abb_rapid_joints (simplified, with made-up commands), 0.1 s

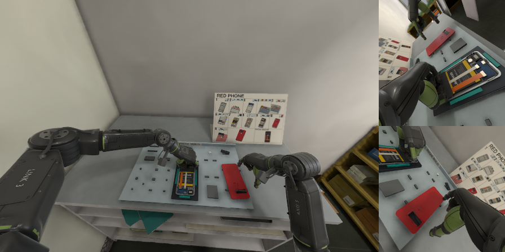R joints 15 18 2 127 -146 104 173, 422 -218 73, 1 1 -100, 90 43 1, 61, tips 15 -5 124, 15 98 125, 6 44 74, -10 40 66, -22 39 59. L joints 85 33 -105 91 110 -40 -42, 466 39 22, 2 -1 -100, -6 100 -1, 1, tips 17 -35 101, 19 -58 102, 7 -44 65, -10 -41 59, -21 -41 53. Torso joints 377. Base. Camera 103 6 560, 79 6 -61, 7 -100 0
T_ROB_R: MoveAbsJ [15.4,18.0,2.4,127.1,-145.8,103.6,172.6], v10, fine, tool0;
T_ROB_R: g_MoveTo 60.7;
T_ROB_R: Set_thumb [15.2,-4.8,124.4];
T_ROB_R: Set_index [15.1,98.1,125.3];
T_ROB_R: Set_middle [6.2,43.7,74.2];
T_ROB_R: Set_ring [-9.9,40.0,65.8];
T_ROB_R: Set_little [-21.6,39.3,59.4];
T_ROB_L: MoveAbsJ [85.2,32.9,-105.5,91.2,109.7,-39.9,-41.6], v10, fine, tool0;
T_ROB_L: g_MoveTo 1.4;
T_ROB_L: Set_thumb [17.2,-34.5,100.9];
T_ROB_L: Set_index [19.3,-57.6,101.5];
T_ROB_L: Set_middle [6.6,-44.1,65.3];
T_ROB_L: Set_ring [-10.1,-41.2,58.6];
T_ROB_L: Set_little [-21.4,-40.7,53.1];
Set_torso [377.4];
Set_base [0.0,0.0,0.0];

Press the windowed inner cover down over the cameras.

T_ROB_R: MoveAbsJ [15.8,18.0,2.4,127.2,-145.7,104.0,172.8], v20, fine, tool0;
T_ROB_R: g_MoveTo 60.5;
T_ROB_R: Set_thumb [15.4,-4.0,124.7];
T_ROB_R: Set_index [15.0,98.7,125.7];
T_ROB_R: Set_middle [6.1,43.7,74.3];
T_ROB_R: Set_ring [-10.0,40.6,65.0];
T_ROB_R: Set_little [-21.1,39.1,59.2];
T_ROB_L: MoveAbsJ [86.2,33.3,-106.8,92.0,110.9,-39.8,-41.8], v100, fine, tool0;
T_ROB_L: g_MoveTo 12.8;
T_ROB_L: Set_thumb [17.2,-27.7,105.7];
T_ROB_L: Set_index [17.3,-66.1,107.3];
T_ROB_L: Set_middle [6.6,-43.8,67.6];
T_ROB_L: Set_ring [-10.6,-41.3,60.2];
T_ROB_L: Set_little [-21.2,-40.3,54.4];
Set_torso [375.3];
